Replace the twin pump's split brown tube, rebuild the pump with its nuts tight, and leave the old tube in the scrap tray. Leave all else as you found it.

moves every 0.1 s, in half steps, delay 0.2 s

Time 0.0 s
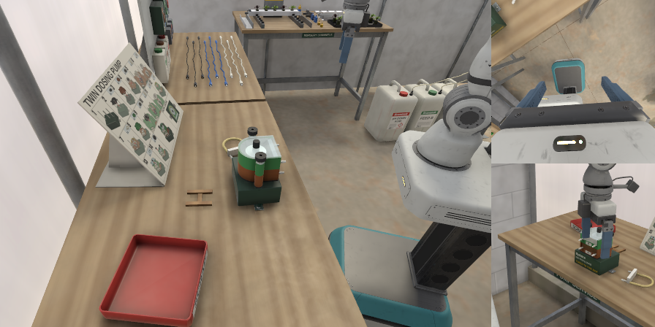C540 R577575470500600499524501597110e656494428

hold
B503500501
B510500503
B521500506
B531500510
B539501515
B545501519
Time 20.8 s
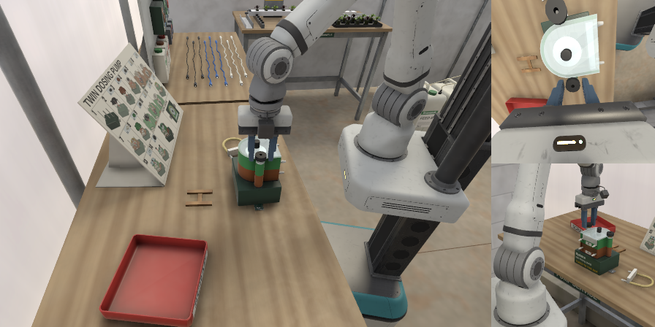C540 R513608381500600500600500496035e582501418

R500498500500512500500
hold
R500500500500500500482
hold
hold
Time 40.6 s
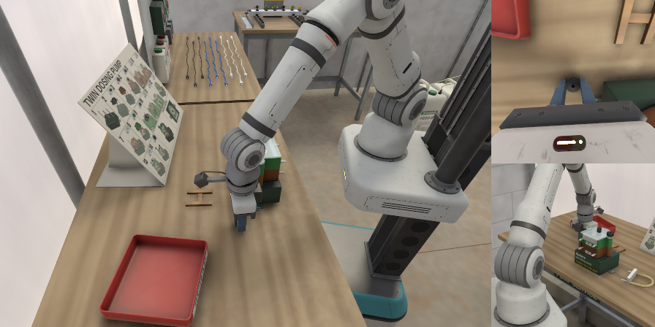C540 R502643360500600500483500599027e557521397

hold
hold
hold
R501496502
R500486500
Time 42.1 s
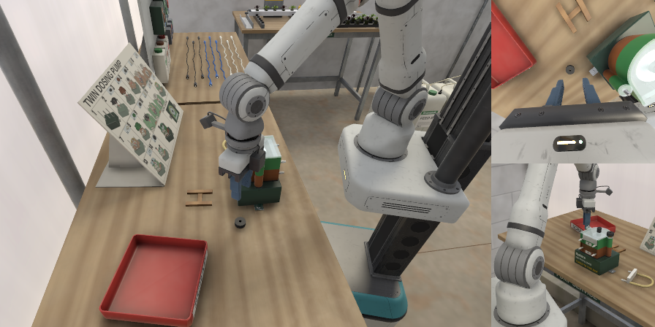C540 R502615364500600500555500584037e569509407

R507438559498602501500
R508450570500602500500
R510460578500602500500
R511476584500604500500
R515490591500606500500
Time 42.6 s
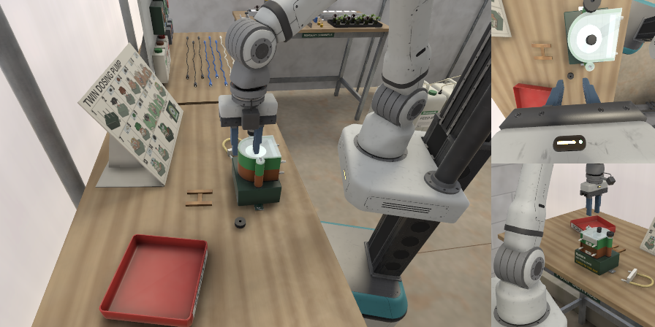C540 R504597377500600500600500508037e579502417

R516504593500608500500
R512518590501604502500
R511530580503582501500
R510538564502556499500
R506546539500528500500
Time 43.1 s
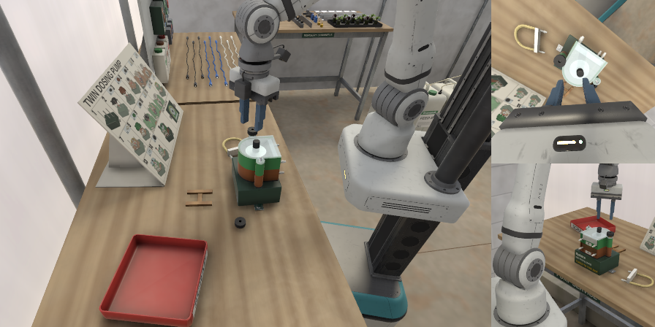C540 R507596400500600499566500425037e587498426

R502548517
R501538502
R501524497
R500512500
hold
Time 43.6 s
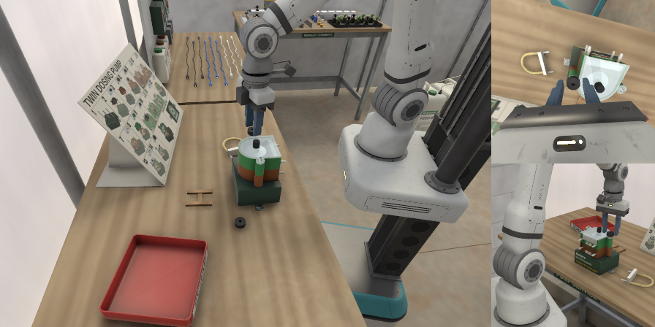C540 R509606409500600500544500410037e585499428

R500500500
hold
hold
hold
R500500500500500500481
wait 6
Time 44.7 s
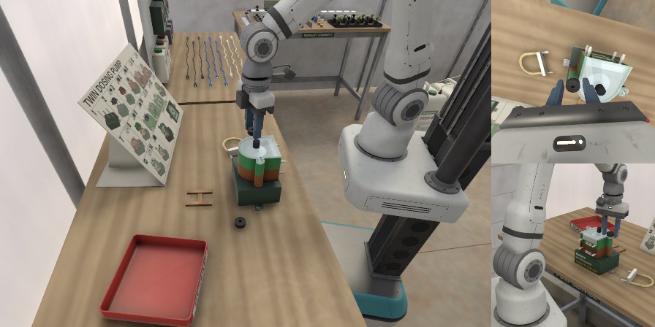C540 R509608409500600500544500410037e584499428

hold
hold
hold
R500500500500476500500
R500500500502430499500
R500500500502396499500
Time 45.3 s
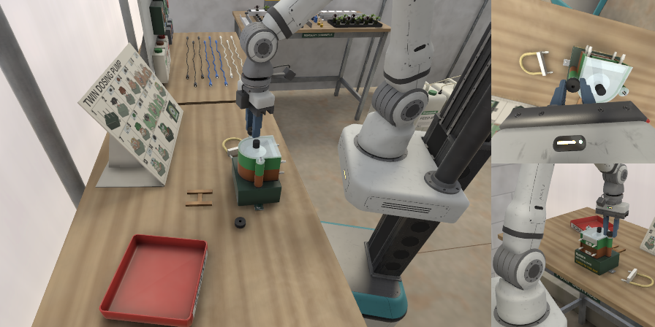C540 R509608409500600500545500411026e584499428

R502500499502384499490
R502500499502382499500
R502500499502380499500
R502500499502380499500
R502500499502382499500
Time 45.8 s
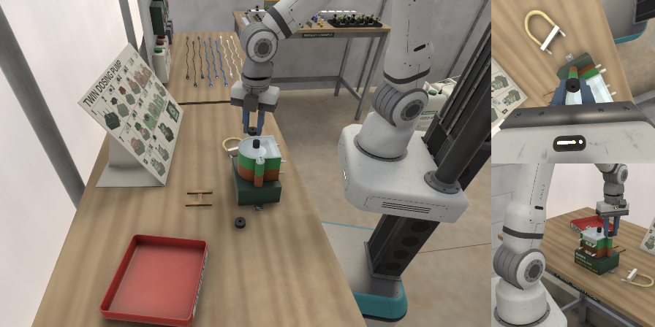C540 R508608409500600499598500482025e584499428

R502500499502382499500
R504500498502382499500
R504500498502380499500
R504500498502380499500
R504500498502382499500
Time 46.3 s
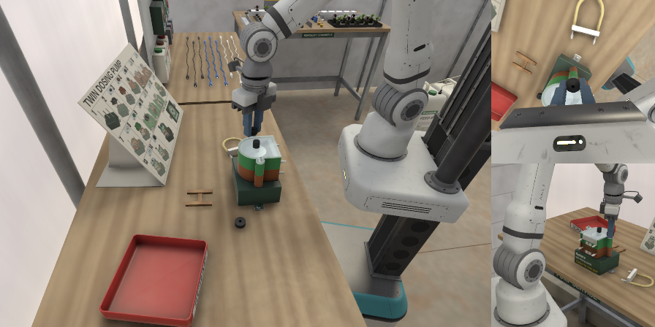C540 R508608409499600499565501576025e584499428

R504500500504382498500
R504500500504382498500
R504500500504380498500
R504500500504380498500
R503500501504382498500
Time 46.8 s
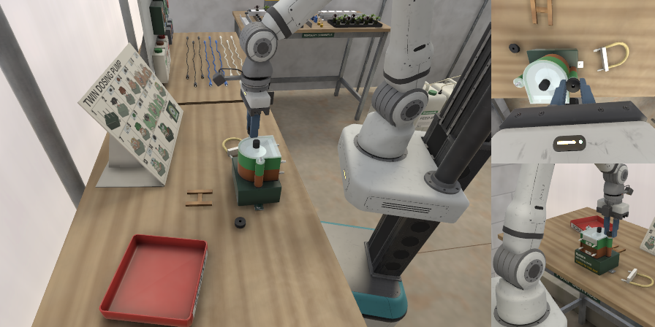C540 R508608409499600499467501594025e584499428

R503500501504382498500
R503500501502382499500
R503500501502380499500
R503500501503380501500
R503500501503382501500
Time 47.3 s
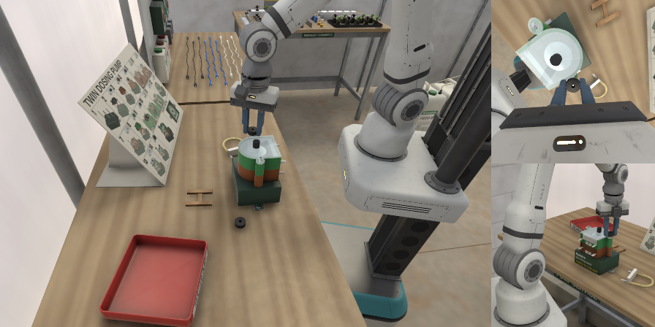C540 R508608409500600499404500528025e584499428

R501500502503382501500
R501500502502382499500
R501500502502382499500
R501500502502380499500
R501500502502380499500
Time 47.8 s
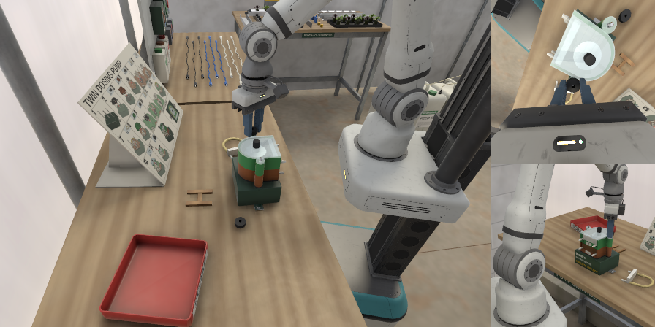C540 R508608409500600499435500424025e584499428

R500500500502406499500
R500500500502452499500
hold
hold
R500500500502500499510
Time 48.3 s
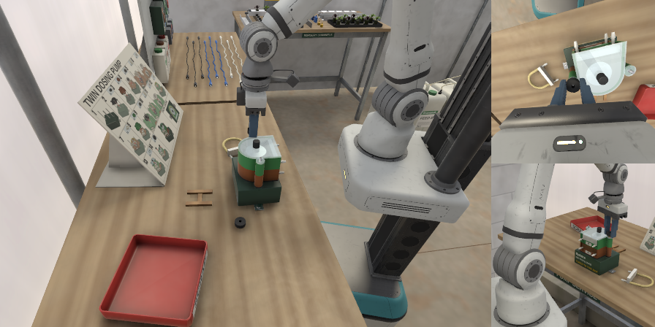C540 R509608409500600499503499400025e584499428

hold
hold
hold
R500500500500508500500
R500500500501546502500
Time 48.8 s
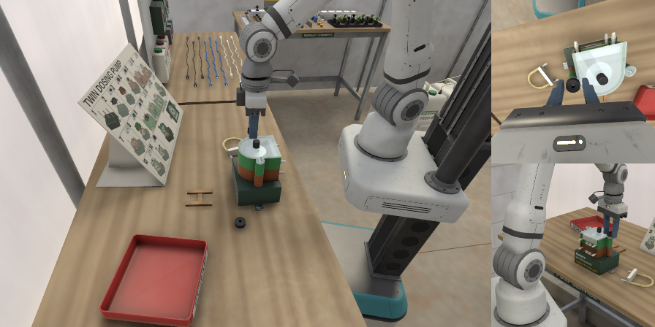C540 R508608409500600500504500400035e584499428

R500500500501588502500
R500498500498612501500
R500498500498618501500
R501500502500620500500
R502500499500620500500
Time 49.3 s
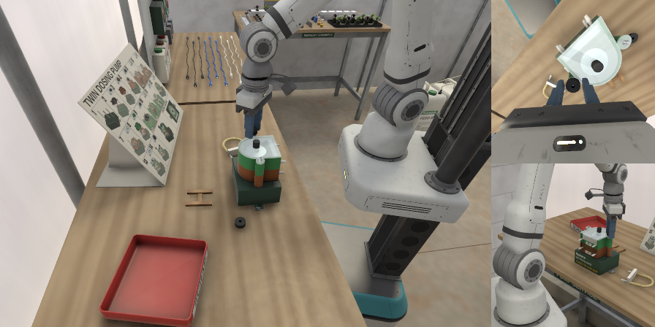C540 R509608409500600500454500411035e584499428

R500500500500618500500
R500500500501618502500
R500500500501618502500
R500500500500618500500
R500500500498618501500
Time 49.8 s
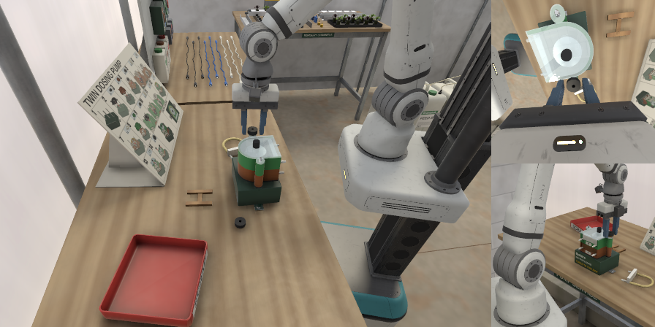C540 R509608409500600500400500506035e584499428

R500500500500620500500
R500498500500620500500
R500498500500618500500
R500500500499618503500
R500500500501618502500
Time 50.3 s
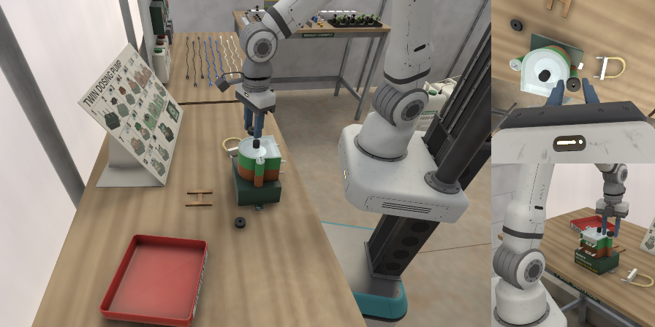C540 R508608409500600500456500590035e584499428

R500500500500618500500
R500500500498618501500
R500500500498618501500
R503498501500618500500
R500500500500620500500
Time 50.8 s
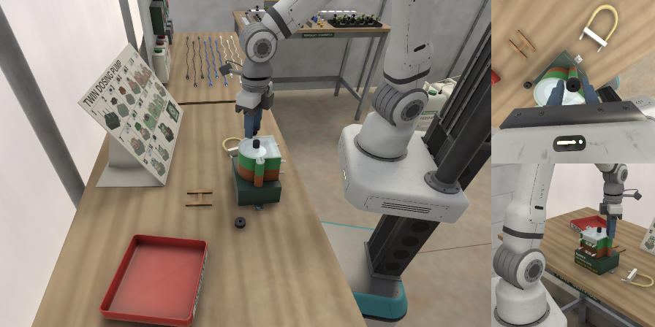C540 R508608409500600500546500589035e584499428

R500500500501620502500
R500500500501618502500
R500500500499618503500
R500500500498618501500
R500498500500612500500
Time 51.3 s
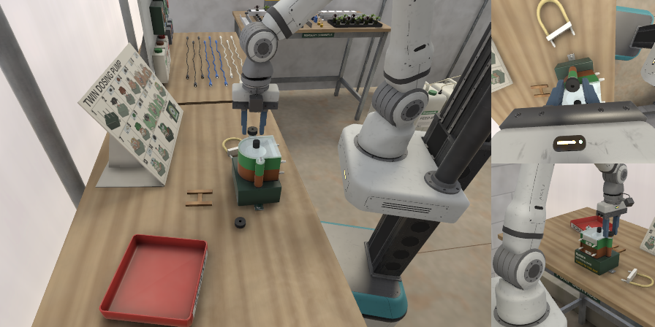C540 R509608409500600500600500494035e584499428

R500498500500572500500
R500500500
R500500500500504500500
R500500500
R500500500500500500500
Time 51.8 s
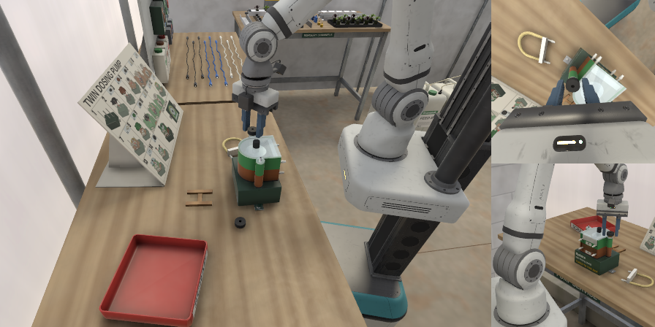C540 R509608409500600500577500436035e584499428

R500500500500500500482
hold
R500500500
hold
hold
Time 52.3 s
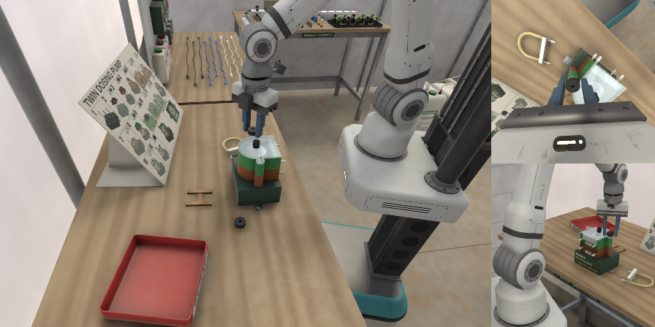C540 R508608409500600500577500436027e583499428

hold
R502498499500492500500
R502498499500454500500
R502498499500410500500
R502498499500386500500
R502498499500382500500
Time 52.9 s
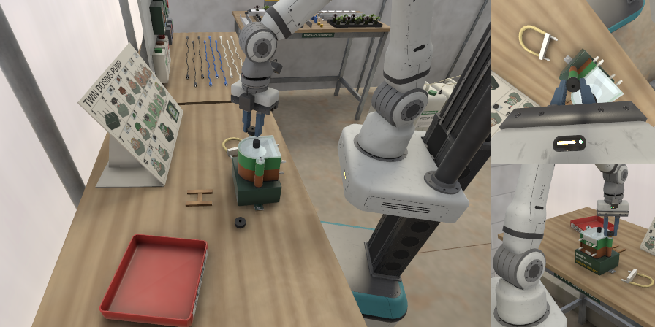C540 R508608409500600500588500453025e584499428

R502498499500382500500
R502498499502380499500
R502498499502380499500
R502498499501382497500
R502498499501382497500
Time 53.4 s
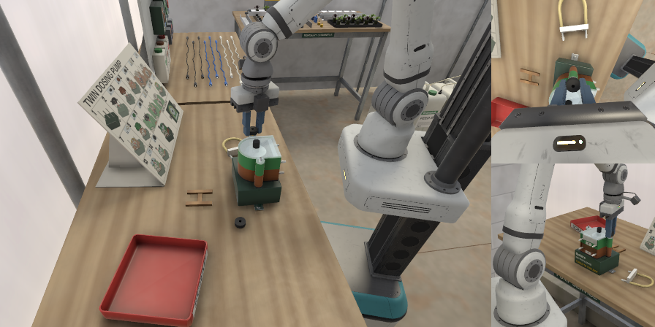C540 R508608409500600500590500543025e584499428

R502498499502380499500
R502498499502380499500
R502498499502382499500
R502498499502382499500
R502498499502382499500
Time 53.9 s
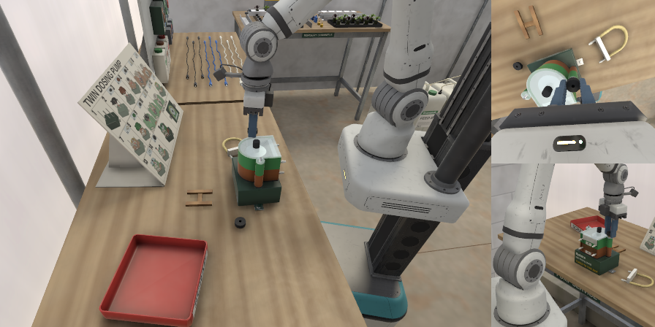C540 R508608409500600499497501600025e584499428

R502498499502382499500
R502498499502382499500
R502498499502380499500
R502498499503380501500
R502498499503382501500
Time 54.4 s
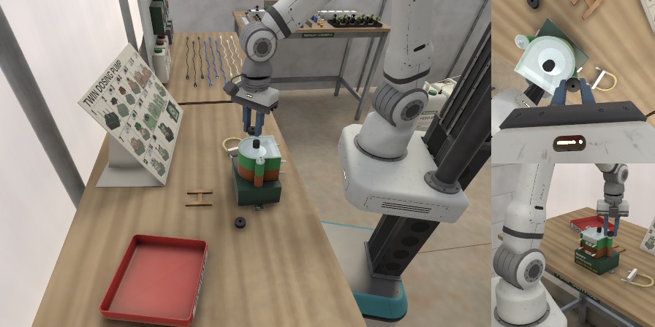C540 R508608409500600499412501548025e584499428

R502498499502382499500
R502498499502382499500
R502498499502380499500
R502498499502380499500
R502498499502382499500
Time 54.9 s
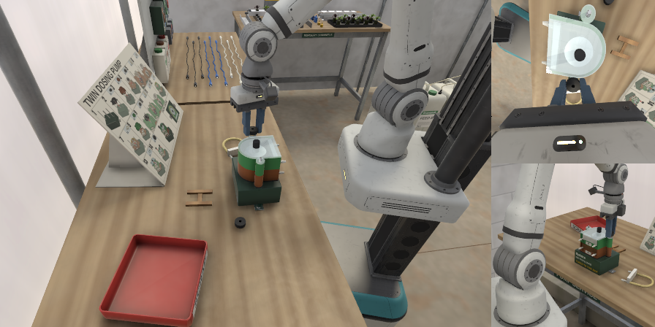C540 R508608409500600499415500448025e584499428

R502498499502382499500
R502498499502390499500
R502498499502428499500
R503498501502470499500
hold
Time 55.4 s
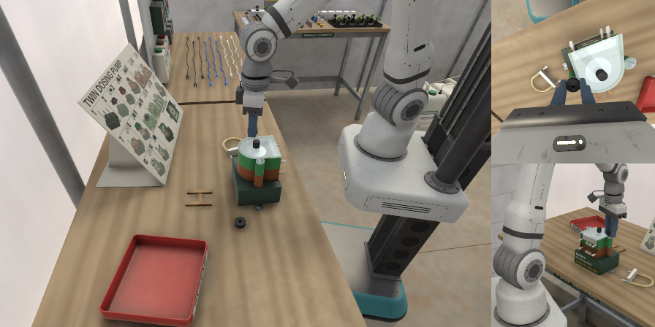C540 R508608409500600499491499400025e584499428

hold
R503498501503502501510
hold
hold
hold
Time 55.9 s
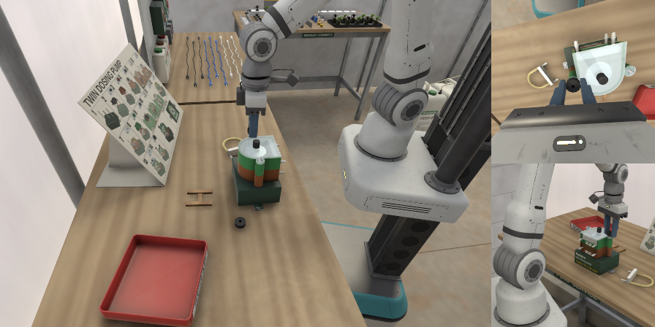C540 R508608409500600499504499400028e584499428

R500502500500508500500
R500500500500546500500
R500500500500588500500
R498500501500612500500
R500500500500618500500
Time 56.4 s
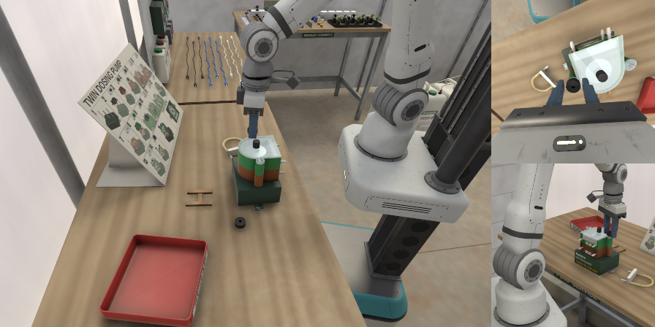C540 R509608409500600500491500400035e584499428

R500500500500620500500
R500498500501620502500
R500498500501618502500
R500500500499618503500
R500500500498618501500
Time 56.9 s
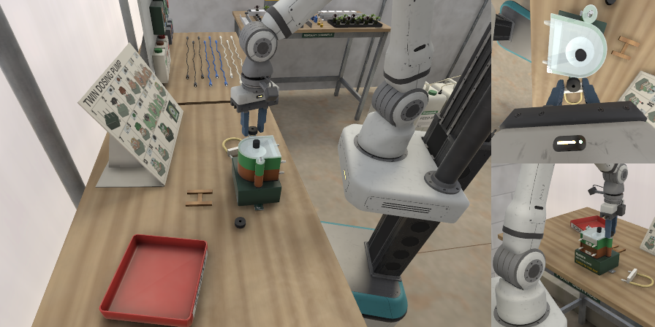C540 R508607409500600500406500465035e584499428

R500500500500618500500
R500500500500618500500
R500500500500618500500
R500500500498620501500
R500500500501620502500
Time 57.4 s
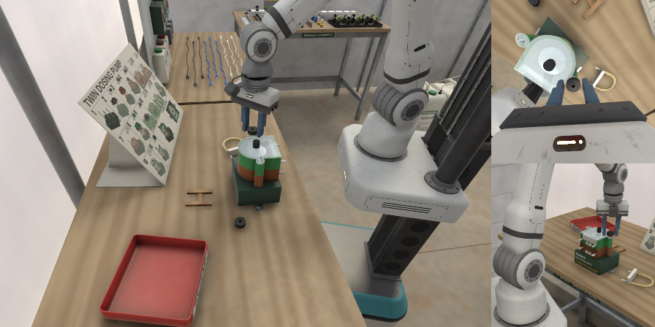C540 R508608409500600500423500563035e584499428

R500500500501618502500
R500498500500618500500
R500498500498618501500
R500500500498618501500
R502500499501618502500
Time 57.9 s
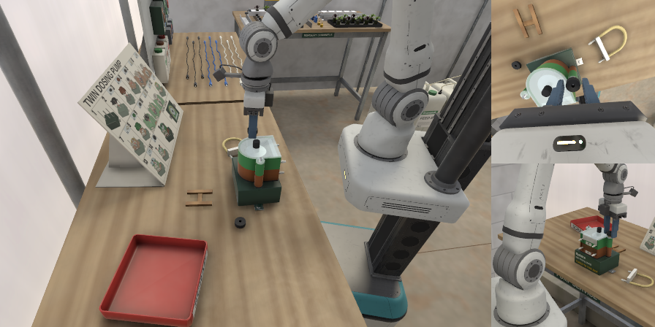C540 R508607409500600500516500599035e584499428

R500500500500620500500
R500500500498620501500
R500500500498618501500
R500498500501618502500
R499498498501618502500
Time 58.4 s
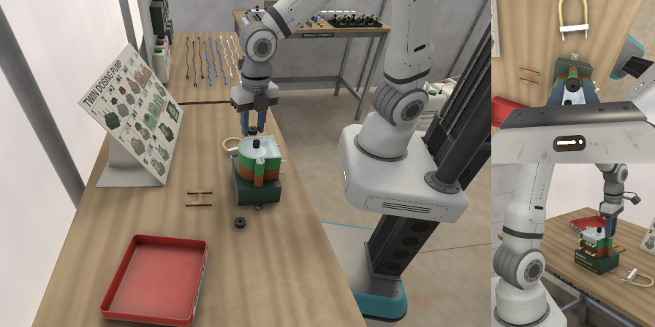C540 R508608409500600500594500535035e584499428

R500500500500618500500
R500500500498610501500
R500500500500572500500
R500500500500530500500
hold
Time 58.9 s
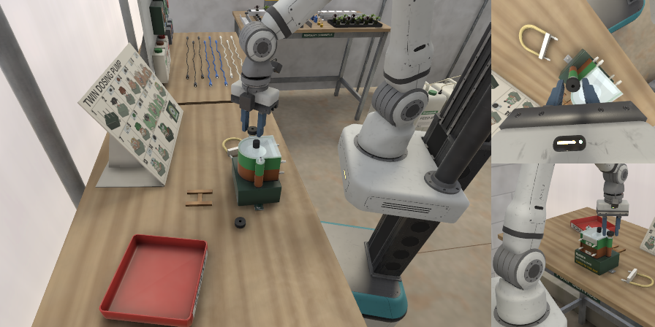C540 R508608409500600500580500440035e584499428

hold
R500498500500500500482
hold
hold
hold
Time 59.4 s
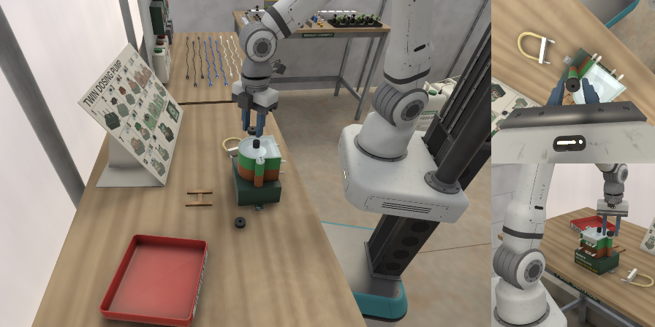C540 R508608409500600500577500436035e584499428

R502500499500492500500
R502500499500452500500
R502500499500410500500
R502500499500386500500
R500500500500382500500
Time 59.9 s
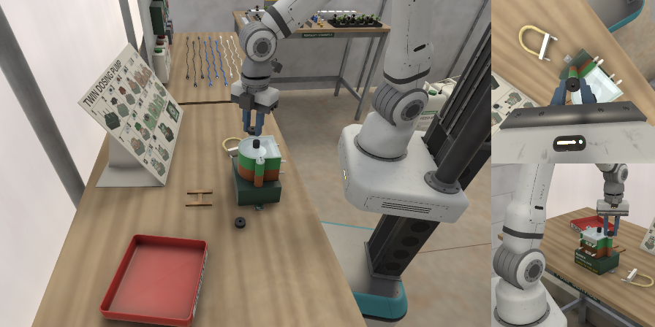C540 R508607409500600500588500453026e584499428

R500500500500382500500
R500500500500382500500
R500500500500380500500
R500500500500380500500
R500500500502382499500
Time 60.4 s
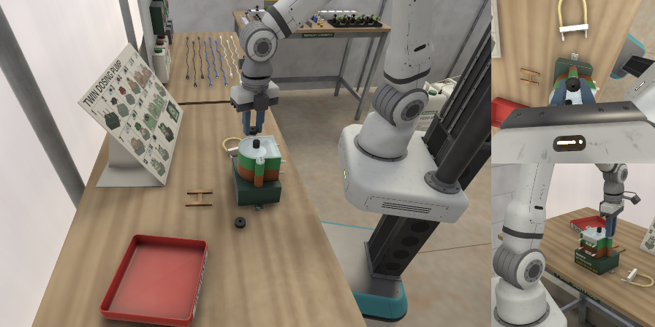C540 R508607409500600500585500552026e584499428

R500500500502382499500
R500500500502382499500
R500500500502382499500
R500500500502382499500
R500500500502380499500
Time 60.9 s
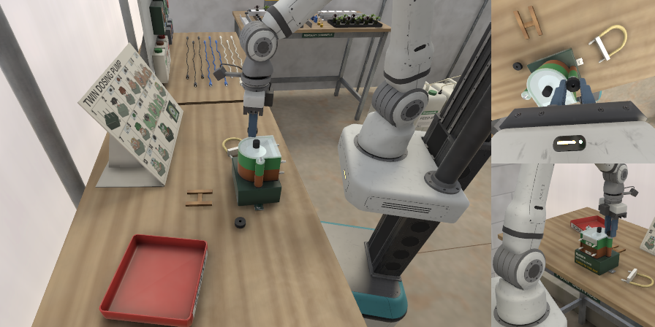C540 R508607409500600500497500600026e584499428

R500500500502380499500
R500500500502380499500
R500500500502382499500
R502500499502382499500
R502500499501382497500
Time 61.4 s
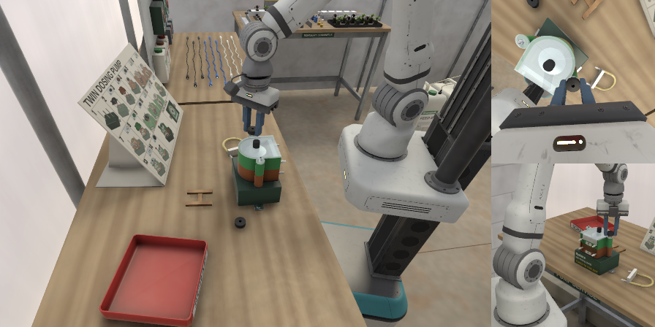C540 R508607409500600500412500547026e584499428

R502500499501380497500
R502500499501380497500
R502500499501382497500
R502500499501382497500
R502500499502382499500
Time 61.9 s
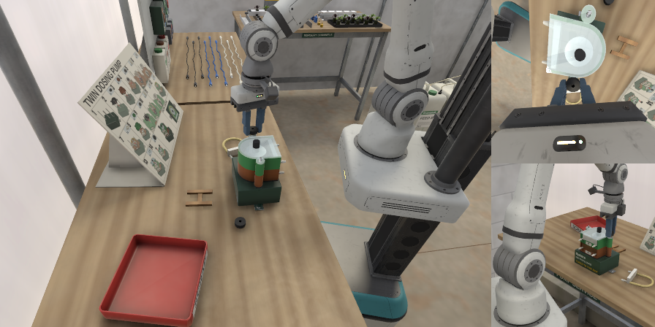C540 R508607409499600500415499447025e584499428

R502500499502382499500
R502500499502388499500
R502500499502428499500
R502500499502470499500
hold
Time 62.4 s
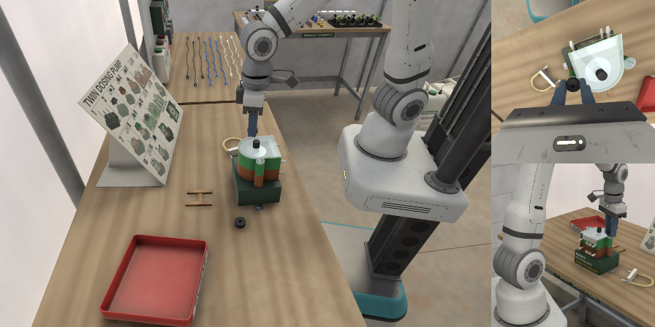C540 R508607409500600499499499400025e584499428

hold
R502500499502502499510
hold
hold
hold
R500500500502508499500
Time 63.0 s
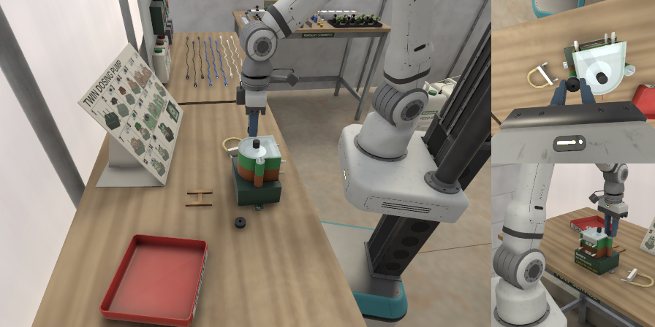C540 R508607409500600499504499400027e584499428

R498500501500546500500
R500500500501590502500
R501500502501614502500
R500498500500618500500
R500500500498618501500
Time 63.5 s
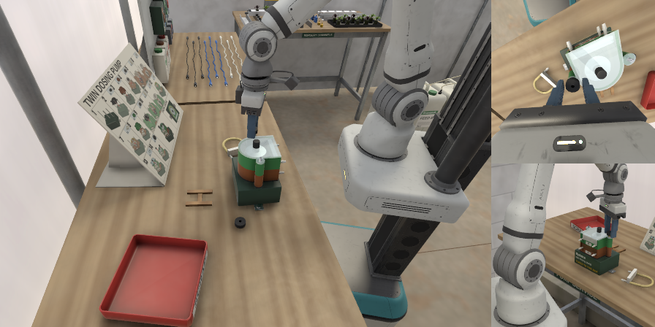C540 R508607409500600500473500404035e584499428

R500500500498618501500
R500500500501618502500
R500498500500620500500
R500500500500620500500
R500500500500618500500
